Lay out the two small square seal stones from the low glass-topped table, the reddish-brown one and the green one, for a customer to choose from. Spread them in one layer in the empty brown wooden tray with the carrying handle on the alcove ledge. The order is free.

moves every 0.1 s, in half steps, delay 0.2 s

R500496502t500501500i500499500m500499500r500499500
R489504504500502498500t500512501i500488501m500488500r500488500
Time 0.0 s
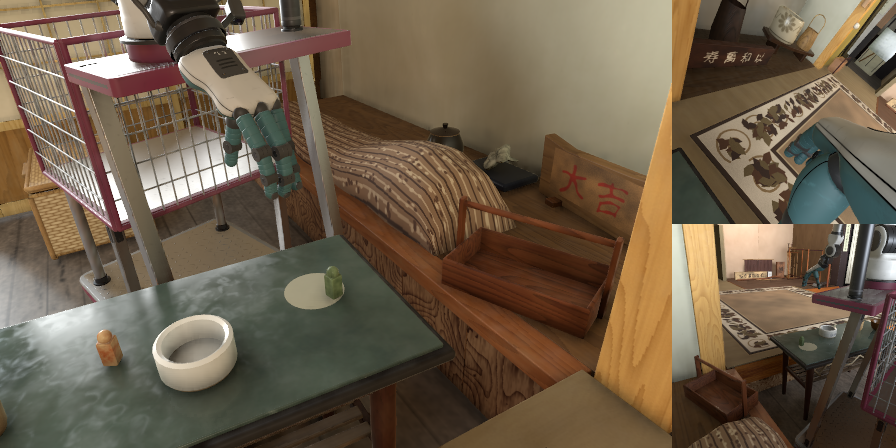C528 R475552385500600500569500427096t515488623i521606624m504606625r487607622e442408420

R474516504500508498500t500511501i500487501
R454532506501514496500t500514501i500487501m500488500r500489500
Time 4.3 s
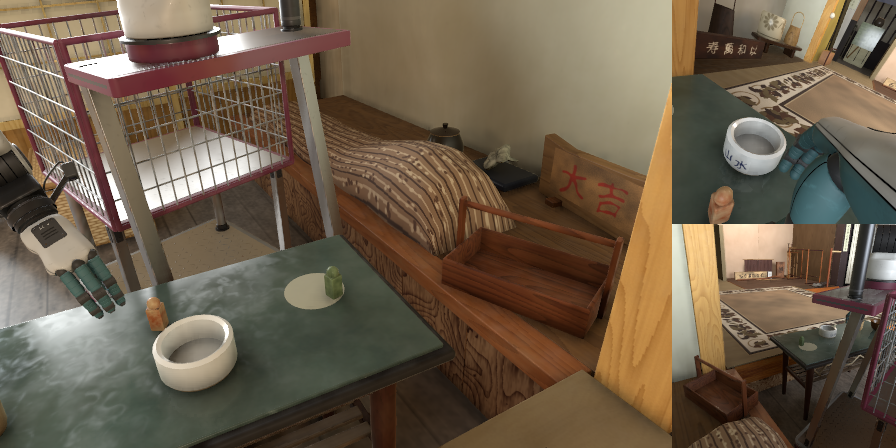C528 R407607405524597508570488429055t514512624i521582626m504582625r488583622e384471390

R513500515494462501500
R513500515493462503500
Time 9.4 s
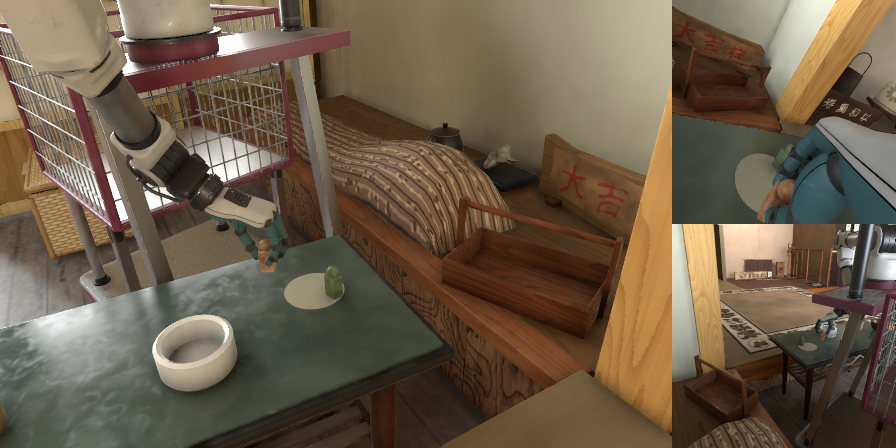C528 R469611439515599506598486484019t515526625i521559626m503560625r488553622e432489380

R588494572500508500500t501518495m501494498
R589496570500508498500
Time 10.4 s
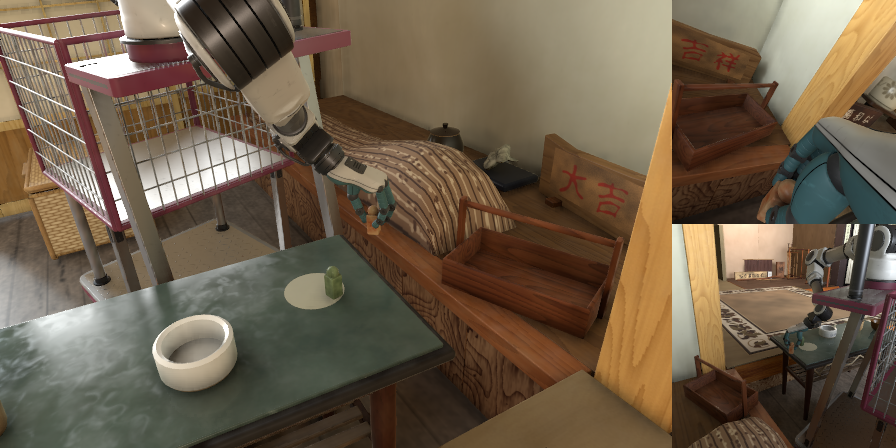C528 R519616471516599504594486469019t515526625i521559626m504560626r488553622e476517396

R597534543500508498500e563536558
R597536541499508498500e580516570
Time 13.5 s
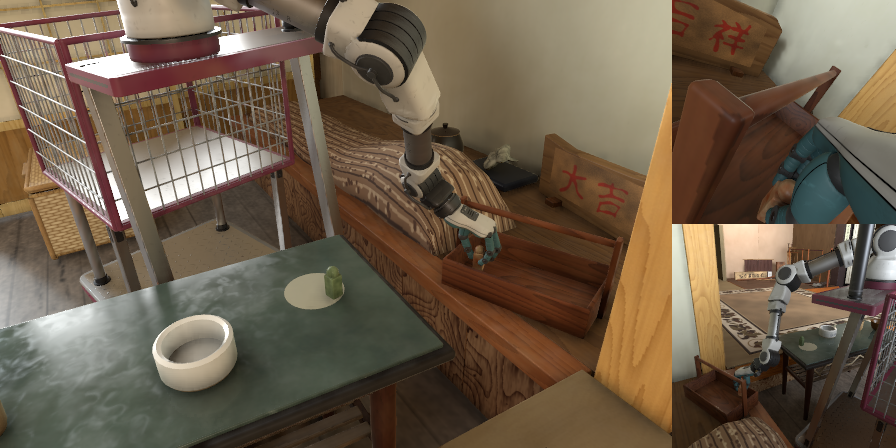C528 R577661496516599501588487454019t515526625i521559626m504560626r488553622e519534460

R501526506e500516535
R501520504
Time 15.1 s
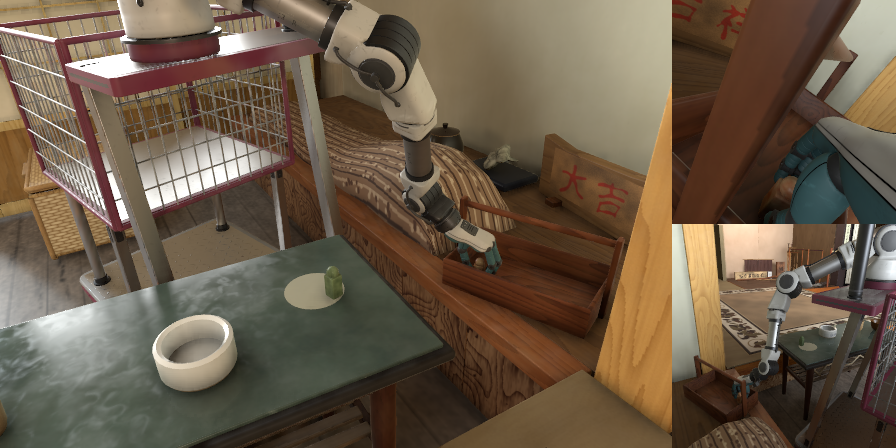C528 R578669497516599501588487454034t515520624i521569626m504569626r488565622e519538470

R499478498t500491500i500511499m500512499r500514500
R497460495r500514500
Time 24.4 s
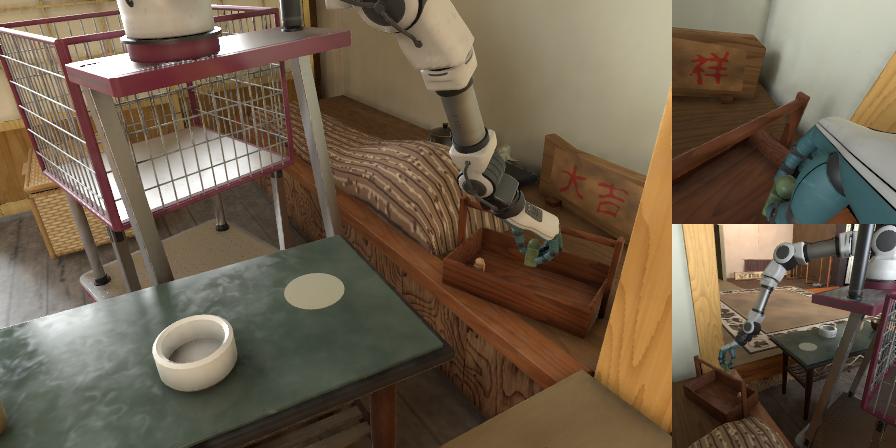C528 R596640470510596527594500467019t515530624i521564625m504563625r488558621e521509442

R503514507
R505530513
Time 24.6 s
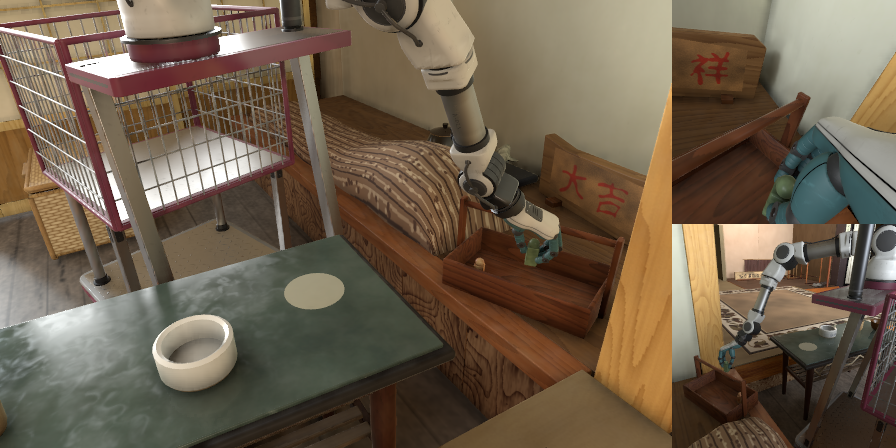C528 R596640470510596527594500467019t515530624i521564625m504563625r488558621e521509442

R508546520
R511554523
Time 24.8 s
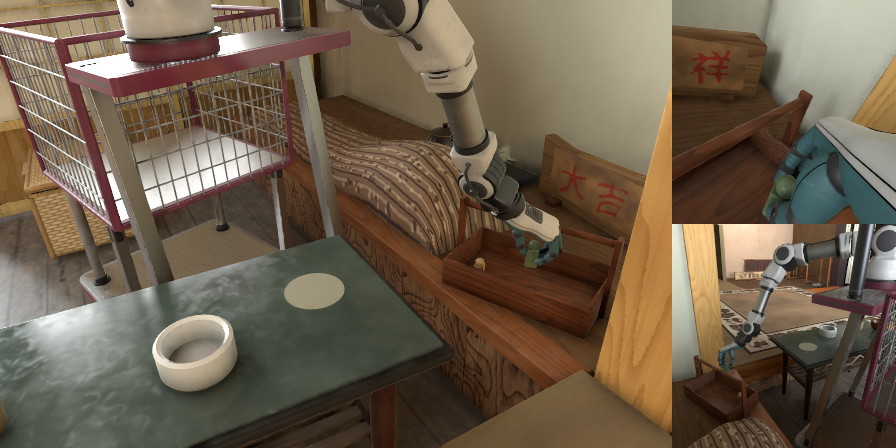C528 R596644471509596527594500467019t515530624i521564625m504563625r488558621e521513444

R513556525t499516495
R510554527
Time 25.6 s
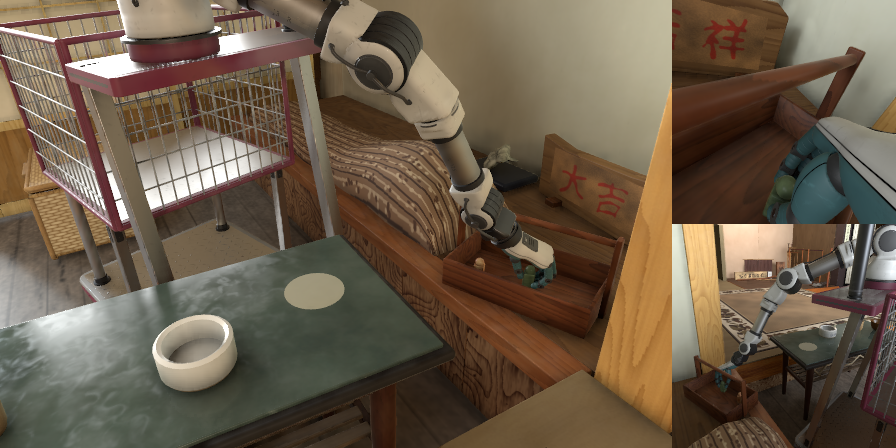C528 R600666480509596527594500467019t515529624i521563625m504563625r488558621e517537460

R501514504
R500508502
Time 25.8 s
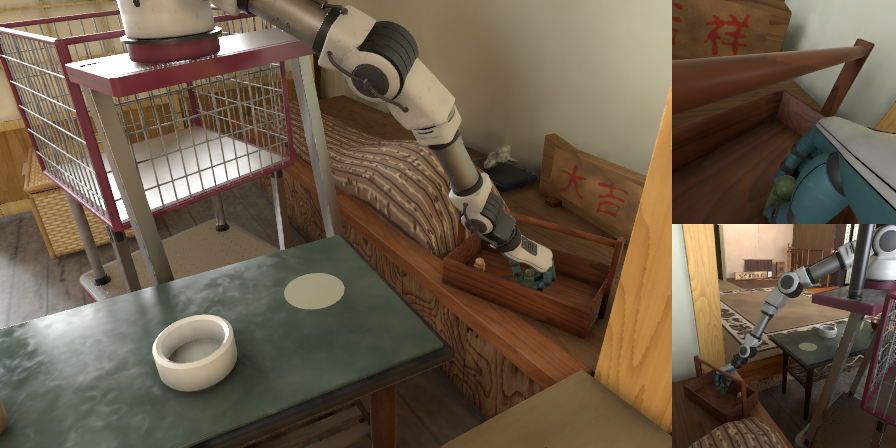C528 R601668481509596527594500467019t515529624i521563625m504563625r488558621e516541463

R498506501
hold
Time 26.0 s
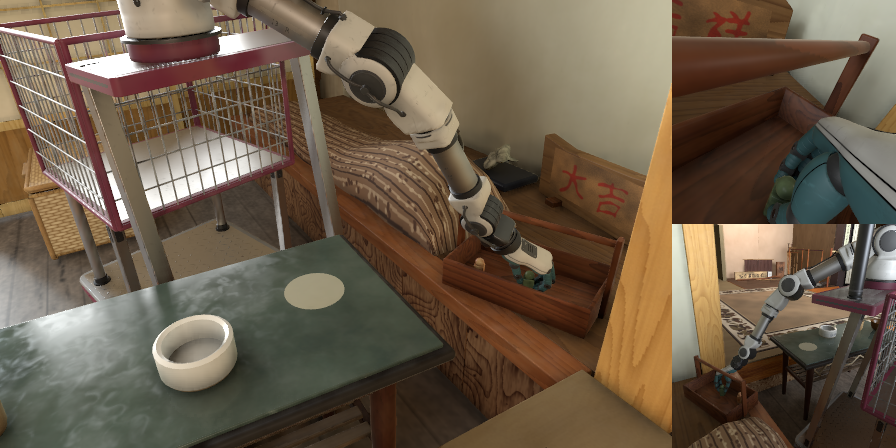C528 R601669481510596527594500466019t515529624i521563625m504562625r488558621e516542464

hold
Rt500513497i500494499m500494498
R496502501t500504499i500498499m500498499
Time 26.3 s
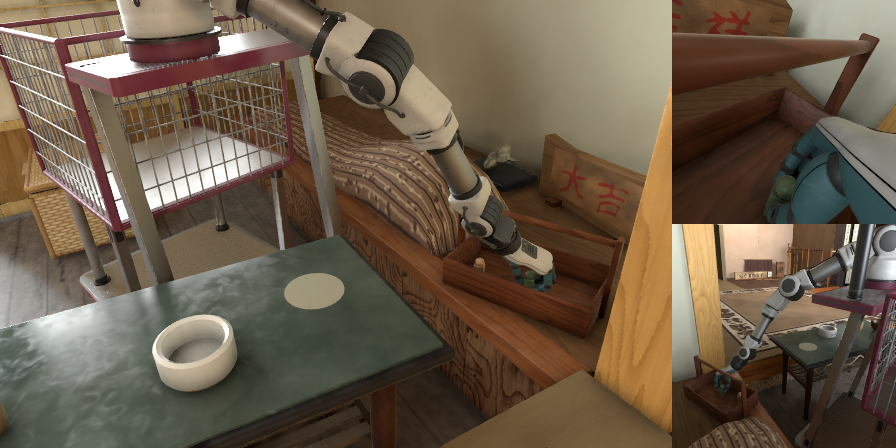C528 R601669481510596527594500466019t515528624i521563625m504563625r488558621e515542464

Rt500499500i500501500m500501500r500501500
Rt500497500i500503500m500503500r500504500
R498500501500498500500t500495500i500505500m500505500r500506500
Ri500506500m500506500r500510500
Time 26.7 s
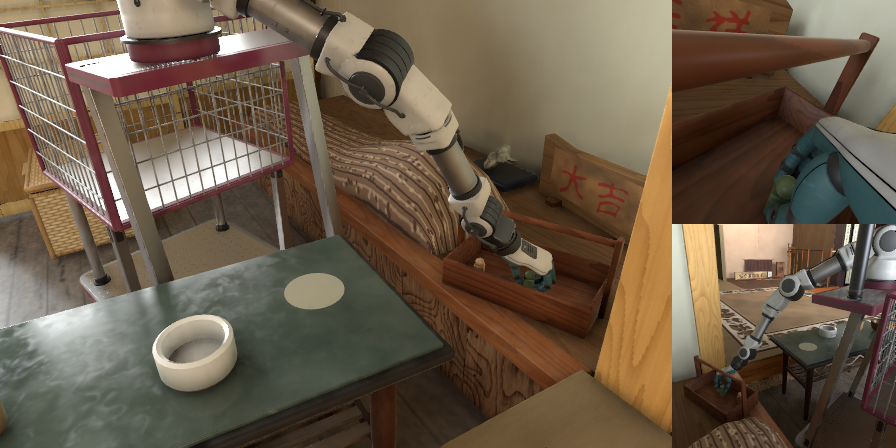C528 R601670481510596527594500467022t515527624i521564625m504564625r488559621e515543464

R500496500500500500500i500504500r500509500
Rt501500500
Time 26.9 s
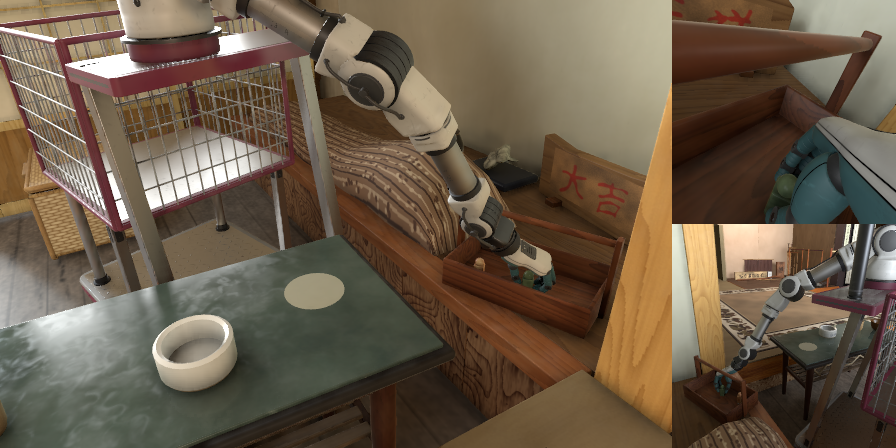C528 R601670482510596527595500467029t515524624i521568625m504568625r488564621e515543464

hold
hold
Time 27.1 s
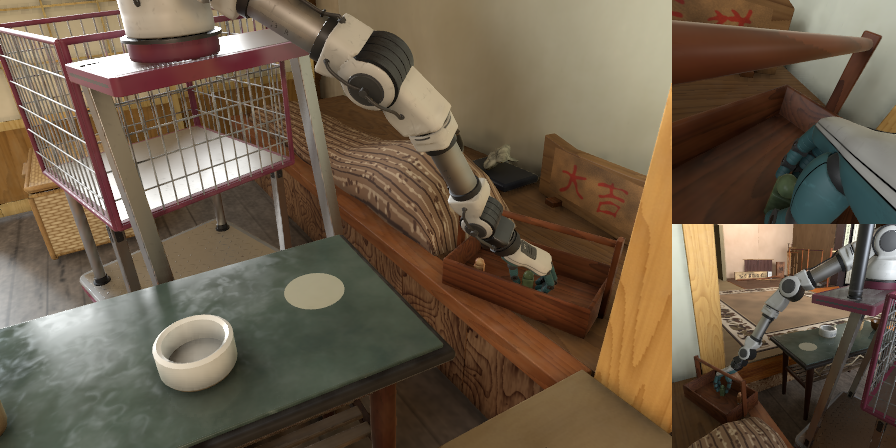C528 R601670482509596527594500467032t515523624i521570625m504570625r488569621e515543464

hold
R497480495t500488500i500512500m500512500r500512500
R496464491t500479500i500521500m500517501r500518501
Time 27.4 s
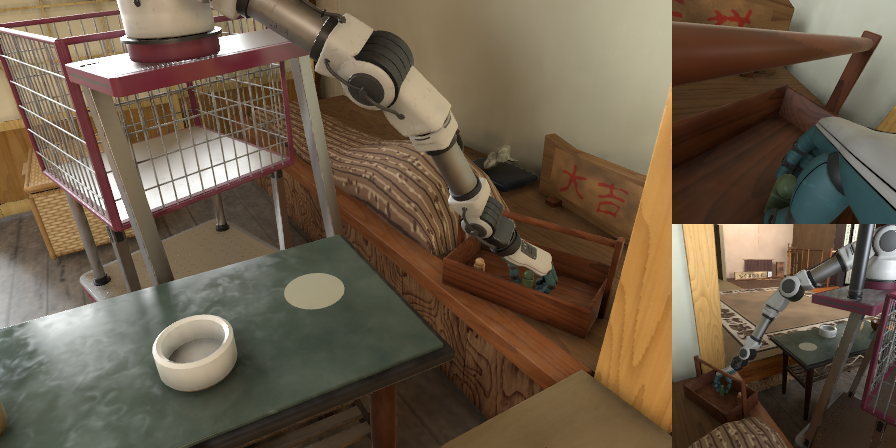C528 R601669482509596527594500467032t515523624i521570625m504570625r488570621e515543464

R493452484m500518500
R492448482r500511500
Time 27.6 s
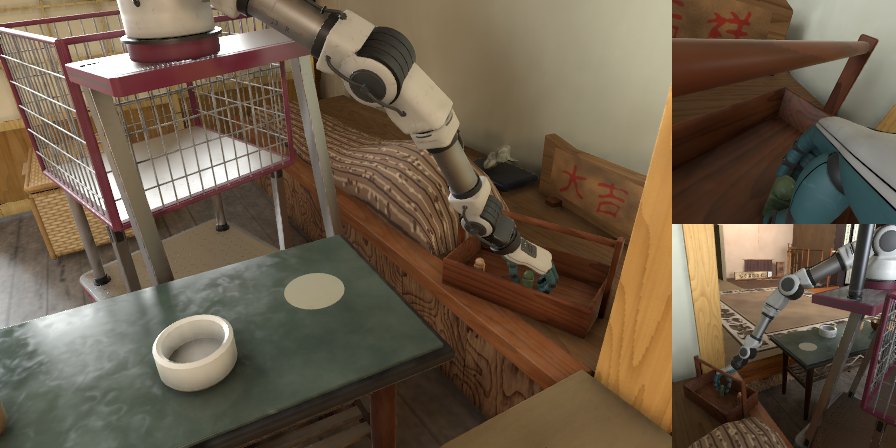C528 R601666480510596527594500467051t515514625i521580625m504580625r487580622e517538461

R491442477i500503500
R487436475e508434448
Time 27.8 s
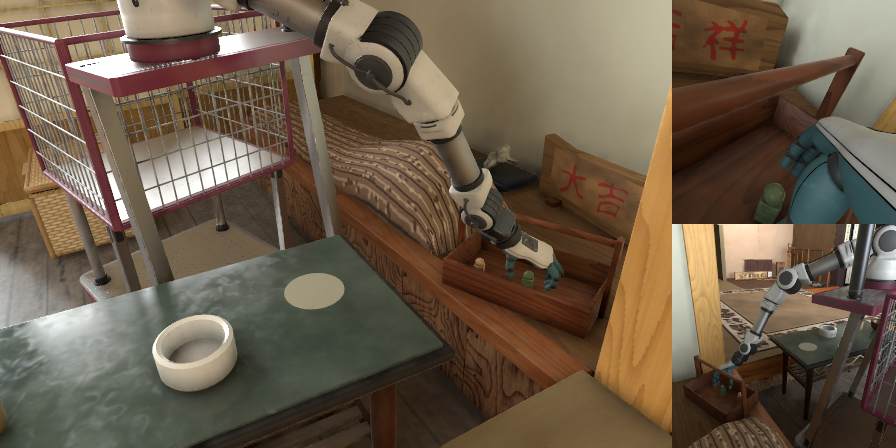C528 R600661478510596527594500467070t515504625i521590625m504589625r487588622e519532456

R486432472
R484430472
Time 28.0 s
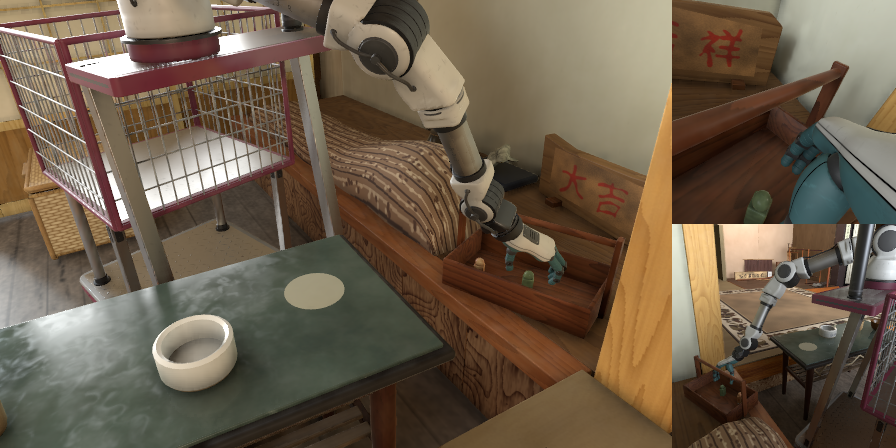C528 R599654476510596527594499467073t515503624i521591625m504590625r487591622e520524451

R480426471
R475422467
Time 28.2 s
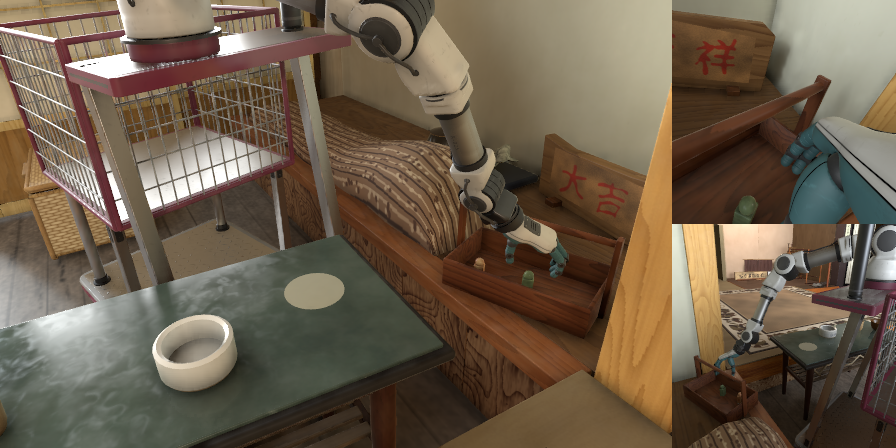C528 R597647473510596527594500467073t515503624i521591625m504590625r487591622e520517446

R471424467
R468428468
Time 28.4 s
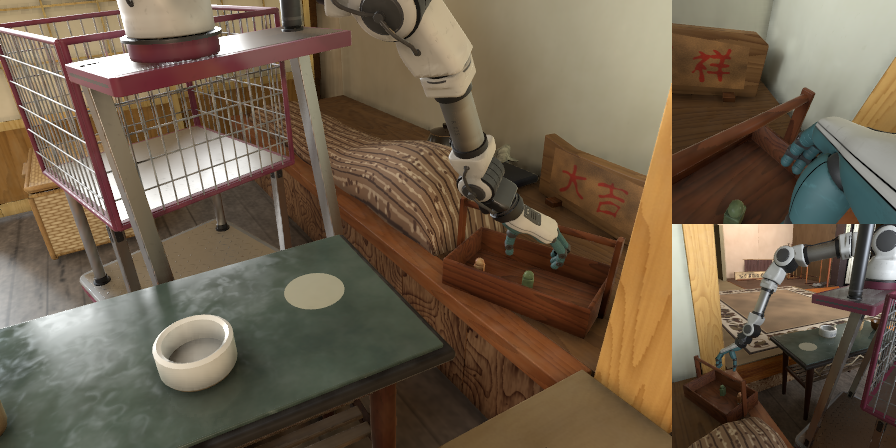C528 R594639469510596527594499467073t515503624i521591625m504590625r487591622e520508440

R471438473
R475446476
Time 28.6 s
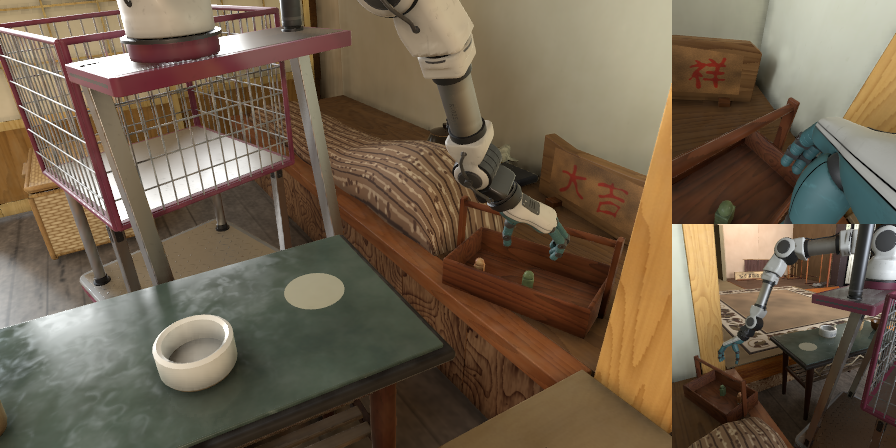C528 R591632466510596527594499467073t515503624i521591625m504590625r487591622e519500435

R481462483
R488474489
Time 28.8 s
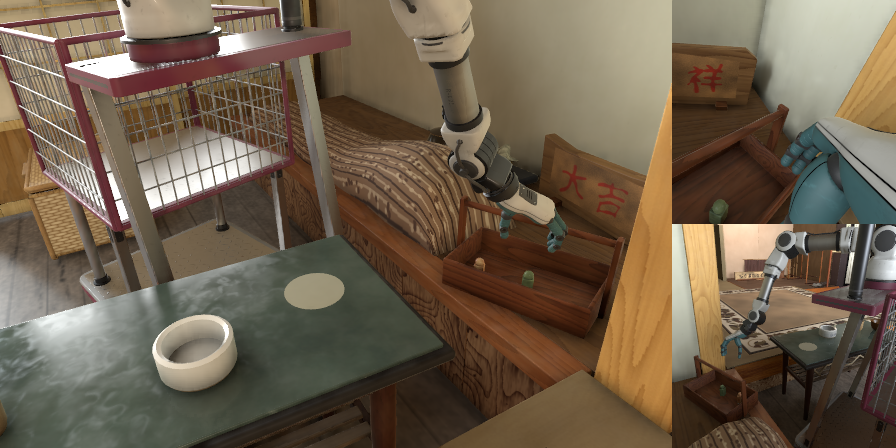C528 R588626463510596527594500467073t515503624i521591625m504590625r487591622e517493432

R495486495
R498494500
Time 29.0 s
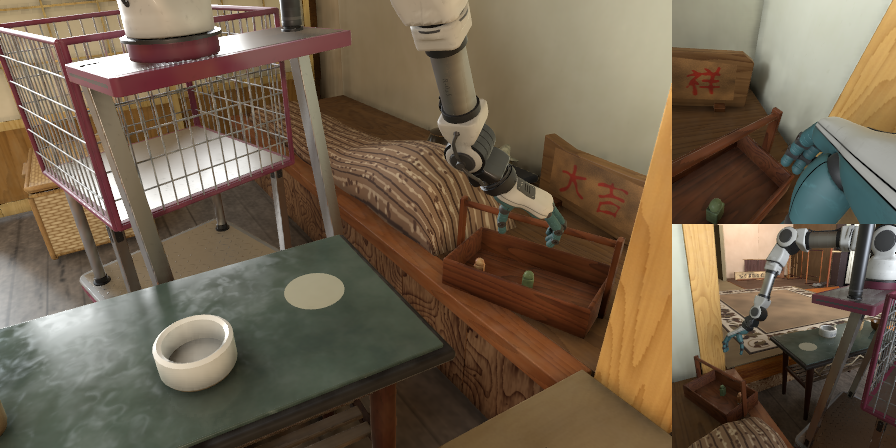C528 R587623461510596527594500467073t515503624i521591625m504590625r487591622e516491430

hold
hold
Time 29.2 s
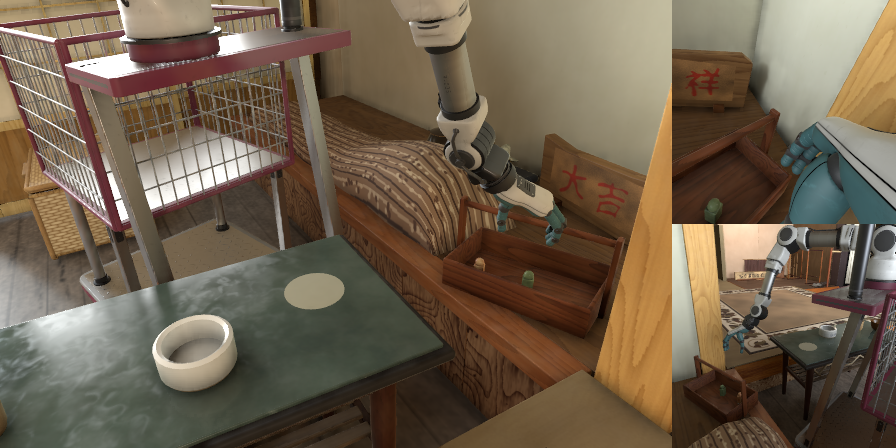C528 R587623461510596527594500467073t515503624i521591625m504590625r487591622e516490430

hold
hold
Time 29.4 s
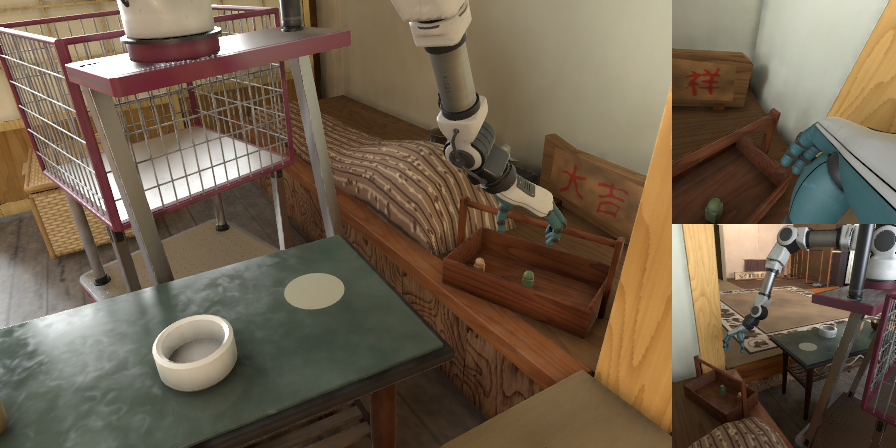C528 R587623461510596527594500467073t515503624i521591625m504590625r487591622e516490430

hold
hold
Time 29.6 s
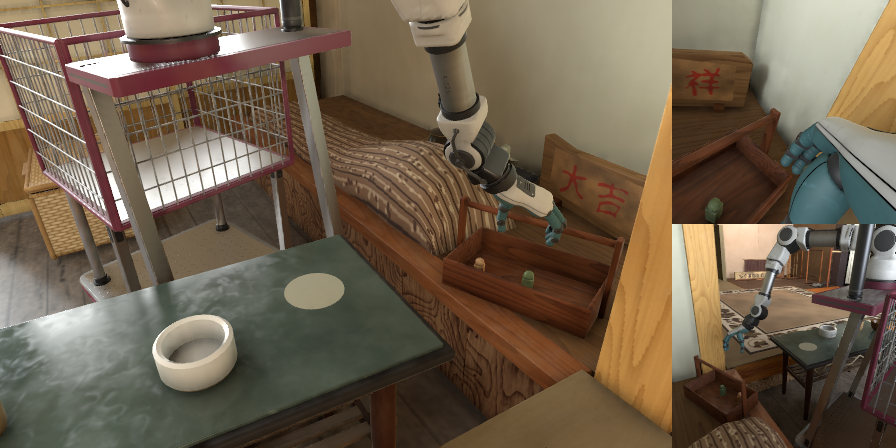C528 R587623461509596527594500467073t515503624i521591625m504590625r487591622e516490430

hold
hold
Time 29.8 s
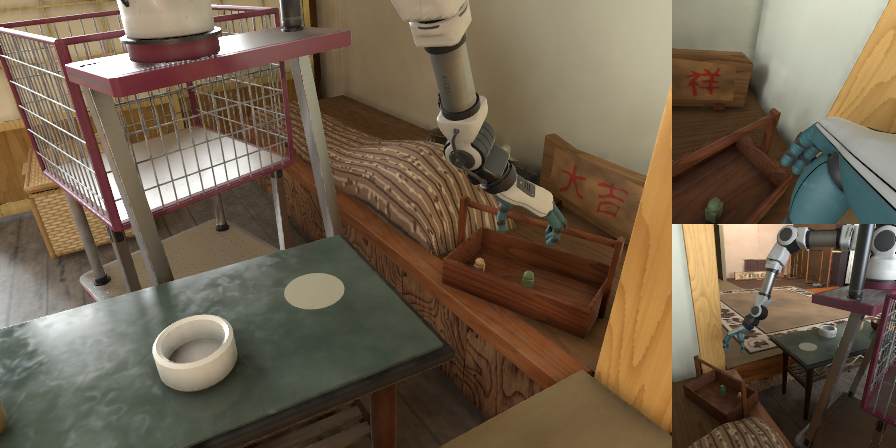C528 R587623461509596527594500467073t515503624i521591625m504590625r487591622e516490430

done
